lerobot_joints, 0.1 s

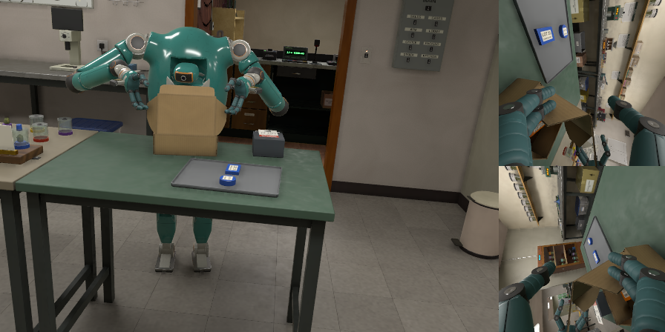R joints 35 56 -20 125 -144 44 30, 548 -158 1032, 81 50 -30, -25 -16 -95, 78, tips 0 -48 146, 12 47 147, -12 47 147. L joints 32 40 -8 123 -137 55 10, 553 154 1031, 80 -52 -32, 27 -17 95, 77, tips 0 48 146, 12 -47 146, -12 -47 146. Torso joints 471. Base. Camera 2216 6 1334, -94 14 -32, 12 99 7
{"right_j1.pos": 34.6, "right_j2.pos": 55.9, "right_j3.pos": -20.2, "right_j4.pos": 125.3, "right_j5.pos": -144.0, "right_j6.pos": 44.1, "right_j7.pos": 29.9, "right_grip.pos": 62, "right_thumb_x.pos": 0.0, "right_thumb_y.pos": -48.3, "right_thumb_z.pos": 145.8, "right_index_x.pos": 11.5, "right_index_y.pos": 46.6, "right_index_z.pos": 146.8, "right_middle_x.pos": -11.5, "right_middle_y.pos": 46.8, "right_middle_z.pos": 146.5, "left_j1.pos": 31.6, "left_j2.pos": 39.8, "left_j3.pos": -7.9, "left_j4.pos": 123.3, "left_j5.pos": -137.3, "left_j6.pos": 55.5, "left_j7.pos": 9.8, "left_grip.pos": 61, "left_thumb_x.pos": 0.0, "left_thumb_y.pos": 47.7, "left_thumb_z.pos": 145.8, "left_index_x.pos": 11.5, "left_index_y.pos": -46.7, "left_index_z.pos": 146.3, "left_middle_x.pos": -11.5, "left_middle_y.pos": -46.7, "left_middle_z.pos": 146.5, "t1.pos": 471.0, "forward.pos": 0.0, "left.pos": 0.0, "turn_left.pos": 0.0}

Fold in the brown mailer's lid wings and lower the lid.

{"right_j1.pos": 35.3, "right_j2.pos": 54.6, "right_j3.pos": -21.1, "right_j4.pos": 126.8, "right_j5.pos": -145.1, "right_j6.pos": 46.1, "right_j7.pos": 30.2, "right_grip.pos": 62, "right_thumb_x.pos": 0.0, "right_thumb_y.pos": -48.3, "right_thumb_z.pos": 145.9, "right_index_x.pos": 11.5, "right_index_y.pos": 47.2, "right_index_z.pos": 146.8, "right_middle_x.pos": -11.5, "right_middle_y.pos": 47.2, "right_middle_z.pos": 146.5, "left_j1.pos": 32.1, "left_j2.pos": 39.1, "left_j3.pos": -9.3, "left_j4.pos": 124.4, "left_j5.pos": -138.0, "left_j6.pos": 56.3, "left_j7.pos": 9.9, "left_grip.pos": 62, "left_thumb_x.pos": 0.0, "left_thumb_y.pos": 47.7, "left_thumb_z.pos": 145.9, "left_index_x.pos": 11.5, "left_index_y.pos": -47.1, "left_index_z.pos": 146.3, "left_middle_x.pos": -11.5, "left_middle_y.pos": -47.0, "left_middle_z.pos": 146.5, "t1.pos": 471.1, "forward.pos": 0.1, "left.pos": 0.1, "turn_left.pos": 0.0}
